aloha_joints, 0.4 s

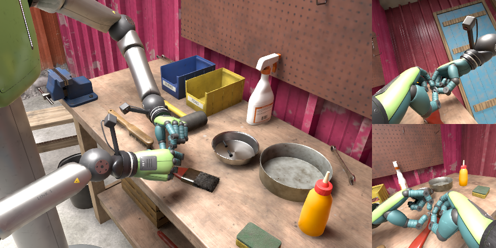R joints 5 29 -44 112 -3 -29 82, 465 -1 66, 23 74 -63, 97 -11 23, 0, tips 17 37 106, 19 52 108, 6 44 68, -10 41 61, -21 40 55. L joints 43 44 -90 95 49 28 19, 461 2 78, 21 -80 -56, -49 41 -77, 6, tips 18 -31 107, 18 -61 108, 6 -44 68, -10 -41 61, -21 -40 55. Camera 570 -672 636, -8 83 -56, 100 10 0
[0.745, 0.764, -1.571, 1.664, 0.850, 0.488, 0.330, 0.06, 0.018, -0.031, 0.107, 0.018, -0.061, 0.108, 0.006, -0.044, 0.068, -0.010, -0.041, 0.061, -0.021, -0.040, 0.055, 0.088, 0.505, -0.760, 1.949, -0.044, -0.508, 1.425, 0.00, 0.017, 0.037, 0.106, 0.019, 0.052, 0.108, 0.006, 0.044, 0.068, -0.010, 0.041, 0.061, -0.021, 0.040, 0.055]

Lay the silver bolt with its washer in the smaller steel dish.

[0.742, 0.754, -1.569, 1.656, 0.850, 0.487, 0.327, 0.02, 0.018, -0.033, 0.106, 0.019, -0.058, 0.107, 0.006, -0.044, 0.069, -0.010, -0.041, 0.061, -0.021, -0.040, 0.055, 0.088, 0.505, -0.760, 1.949, -0.044, -0.508, 1.425, 0.00, 0.018, 0.039, 0.105, 0.019, 0.050, 0.106, 0.006, 0.044, 0.069, -0.010, 0.041, 0.061, -0.021, 0.040, 0.055]
